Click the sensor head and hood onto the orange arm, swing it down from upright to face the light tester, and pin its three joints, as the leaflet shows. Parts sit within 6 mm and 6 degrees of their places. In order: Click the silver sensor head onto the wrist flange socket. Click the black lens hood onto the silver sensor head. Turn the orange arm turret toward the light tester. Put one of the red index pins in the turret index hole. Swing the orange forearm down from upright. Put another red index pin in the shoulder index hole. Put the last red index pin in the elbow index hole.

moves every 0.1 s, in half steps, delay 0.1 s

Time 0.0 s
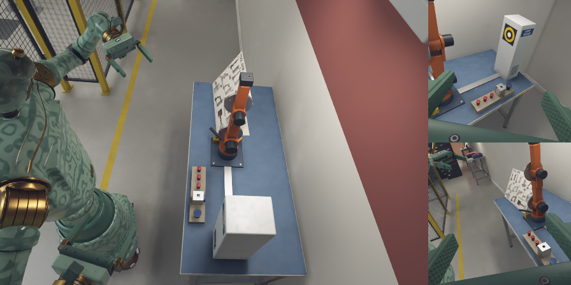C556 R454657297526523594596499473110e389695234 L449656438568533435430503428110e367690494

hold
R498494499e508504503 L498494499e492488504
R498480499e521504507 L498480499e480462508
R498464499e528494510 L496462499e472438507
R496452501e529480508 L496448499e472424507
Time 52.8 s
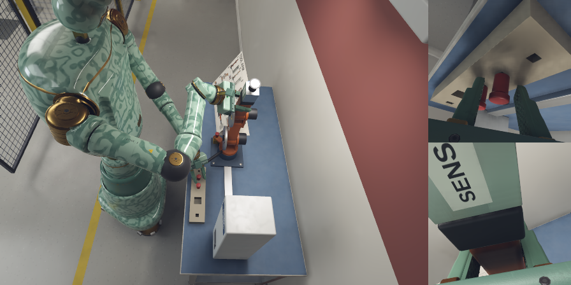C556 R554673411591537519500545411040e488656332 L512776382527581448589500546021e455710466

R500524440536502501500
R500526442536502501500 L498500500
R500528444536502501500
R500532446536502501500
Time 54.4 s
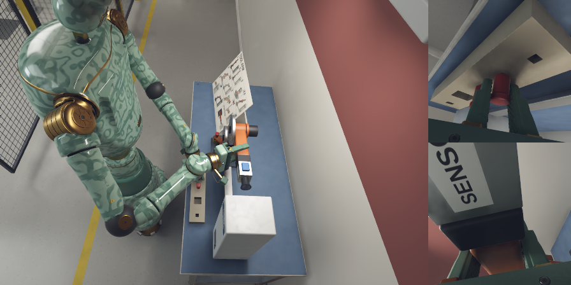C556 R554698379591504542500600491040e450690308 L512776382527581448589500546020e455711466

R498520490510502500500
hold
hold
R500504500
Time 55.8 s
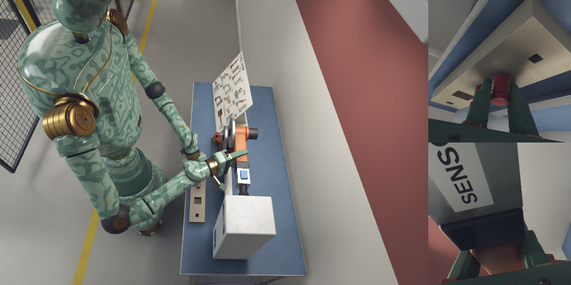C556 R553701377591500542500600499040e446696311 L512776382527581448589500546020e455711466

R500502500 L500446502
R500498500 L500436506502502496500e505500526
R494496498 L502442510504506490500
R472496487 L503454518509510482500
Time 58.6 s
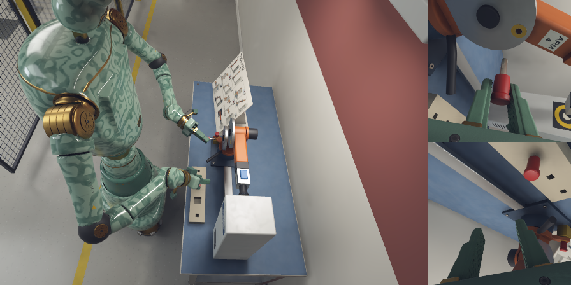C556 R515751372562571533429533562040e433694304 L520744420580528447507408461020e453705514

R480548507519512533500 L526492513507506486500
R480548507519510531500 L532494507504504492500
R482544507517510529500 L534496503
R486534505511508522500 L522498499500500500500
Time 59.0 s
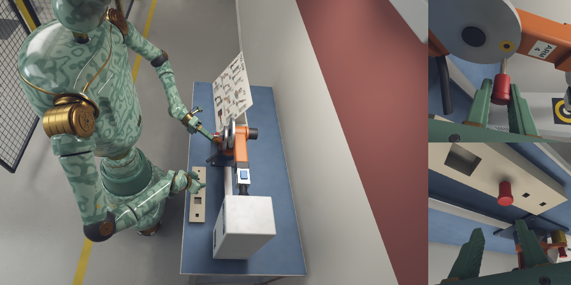C556 R511763374546580539430505571040e436695305 L527743422580525445499409458020e456704514

R490522504507504516500
R494510502504502508500
R498504502
hold
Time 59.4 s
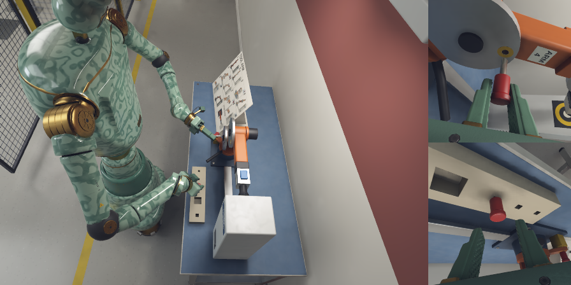C556 R510765375542581541431500572040e437695306 L528742422580525445499409458020e456703514

hold
R504514504 L508502498500500498500
R508530508 L516504495500500494500
R510536510 L518502497
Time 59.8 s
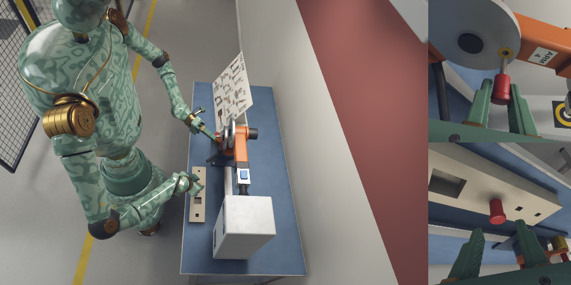C556 R511768376542581541431500572040e438697308 L530743421580523445497410458020e456704513

R508532508 L514500499
R506526506 L514498499
R504520504 L512500498
R502512502 L508500500
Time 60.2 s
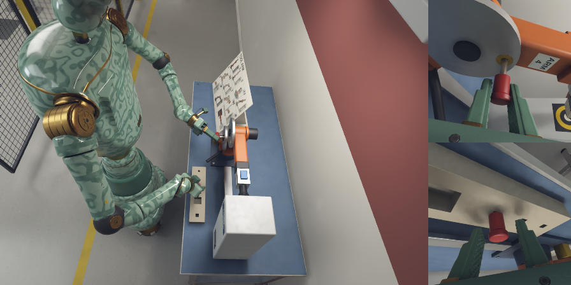C556 R513774377542581541431500572040e440700312 L533743421581523445497409458020e458704511

R500506502
hold
hold
R500498500500500500460
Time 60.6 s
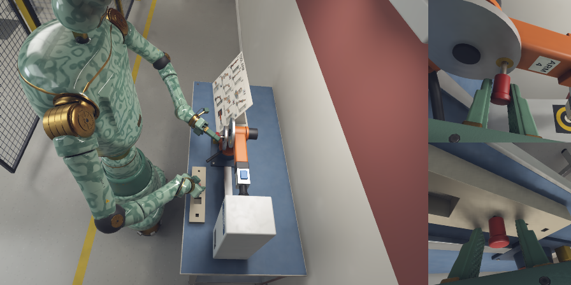C556 R513775377542581541431500572040e440700312 L533743421580523445497409458020e458704511

hold
hold
R500500500
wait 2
R500472500 L508500500
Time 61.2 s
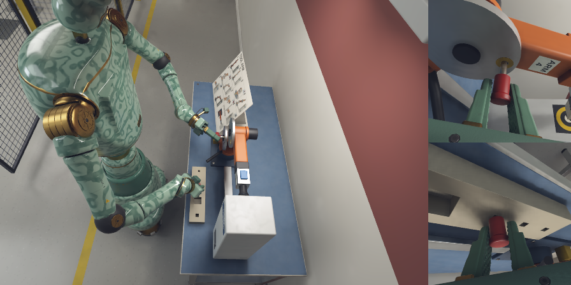C556 R513775377542581541431500572020e440700312 L533743421580523445497409458020e458704511

R500442500 L518500501
R500426502496496496500e505472470 L522498501
R502428504492492490500 L522498501
R506432508487486483500 L526500501
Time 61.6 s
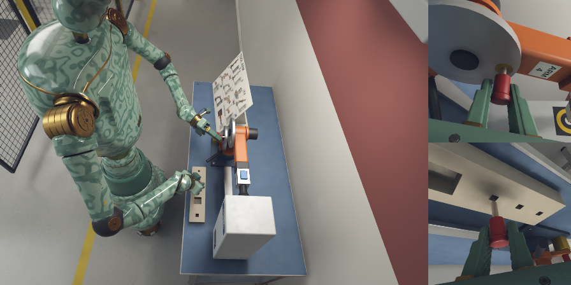C556 R513761377544581539429505570020e440696307 L536743421580523445497409458020e460704510

R508440510485482479500 L526500499
R508452510481480475500 L524498501
R510460510479480475500 L522498503
R510462512479480475500 L516498503
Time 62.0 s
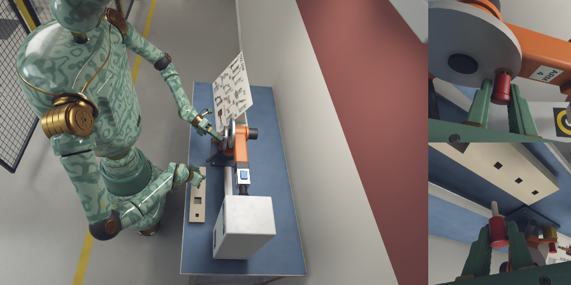C556 R513750380553577535423526558020e440694305 L537743421580523444497409458020e460703509

R510462512481480475500 L508498502
R510462510479480473500
R508464510479480473500 L508498502
R506462512479480473500 L508498502
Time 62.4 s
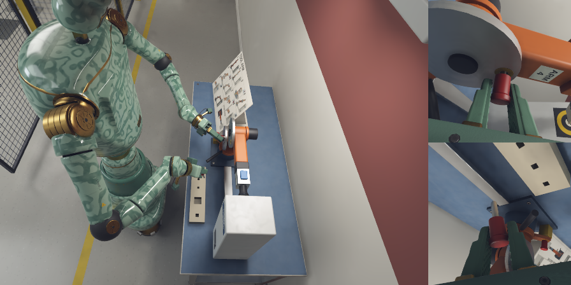C556 R515742382562572533422548541020e441693305 L537743421580523445497409458020e460703510

R506462510479480473500
R506462510479480473500
R506464510481480475500
R506464512479480475500
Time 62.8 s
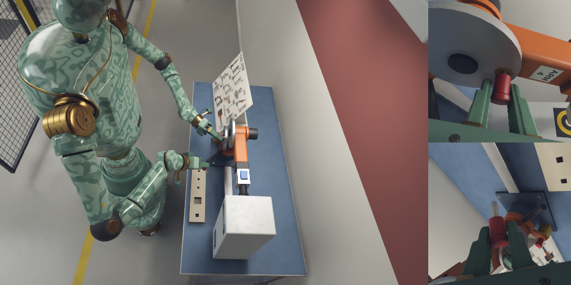C556 R516734384570564532429567521020e441692305 L537743421580523445497409458020e460703510

R506464512479480473500
R506462512481480473500
R506462512481478475500
R506462512479478475500
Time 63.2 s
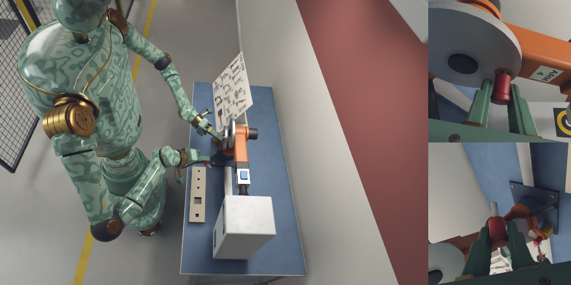C556 R517727386576556534440580503020e442691304 L537743421580523445497409458020e460703510

R506462512479480473500
R506462512479480473500
R503462514479480473500
R503460514479480473500
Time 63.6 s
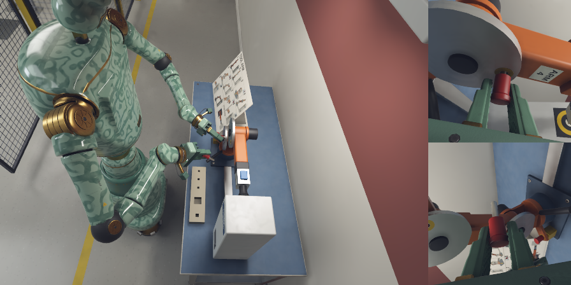C556 R518718389581545538460589479020e444688303 L537743421580523445497409458020e460703510

R503460514481480475500
R505458514481480475500
R505460514479480475500
R509458514479480475500
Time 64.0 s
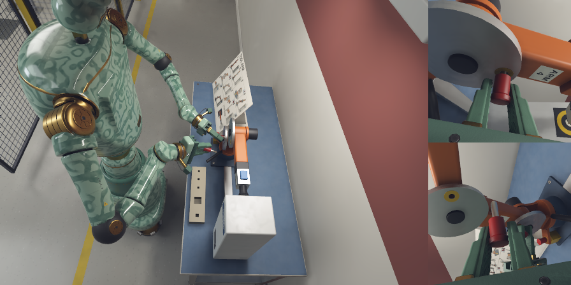C556 R519710392582536544482590461020e446685301 L537743421580523445497409458020e460703510

R512462512483482477500
R520470509489486484500
R528480507492490488500
R534490503
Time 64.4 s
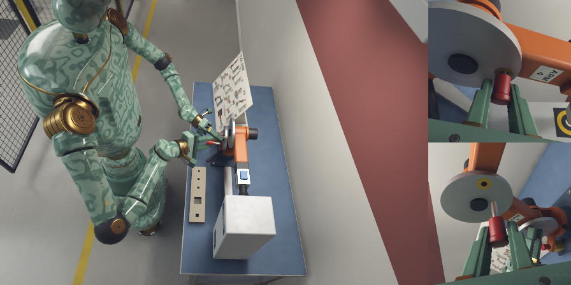C556 R522704394582530549497587451020e449682301 L537743421580523445497409458020e460703510

R534496501498498498500
R522498501
R508500500
hold
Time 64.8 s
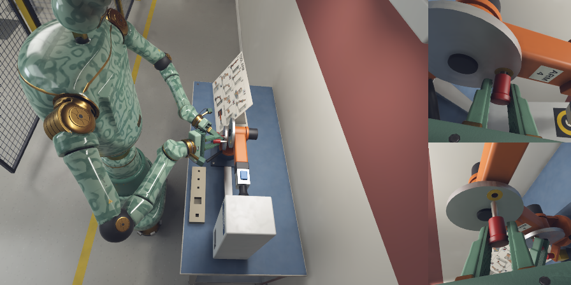C556 R527703394582529550500587450020e452681302 L537743421580523445497409458020e460703510

hold
hold
hold
R502502500
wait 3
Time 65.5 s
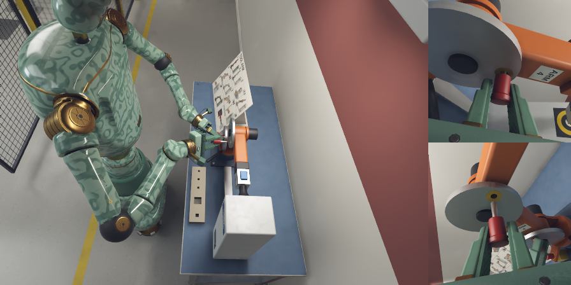C556 R527703394582529550499587450020e451681302 L537743421580523445497409458020e460703510

R508502502 L514498503
R514504505500498502500 L518498503
R518504505 L524498503
R518504503 L528498503
R518502501 L530498503
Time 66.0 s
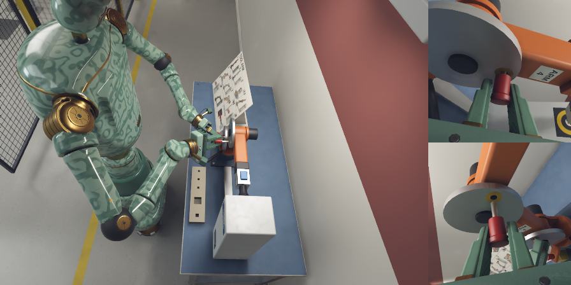C556 R529704395581530551499587450020e453681303 L537743421580523444497409458021e460703509

R518502499 L526498503
R514502499 L518496503
L508496502e504494502
R504500500 L506496502
